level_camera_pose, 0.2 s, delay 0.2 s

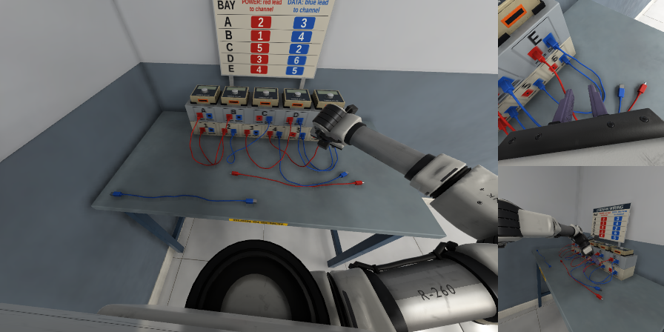R 303 422 472, 43 76 48, 75 0 -66, 28. Base. Head 5 50. Camera 544, 0 76 64, 100 0 0
R576606368543576548575500434028 B500500500 E500500

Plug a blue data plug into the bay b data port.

R590619355555577534553500415028
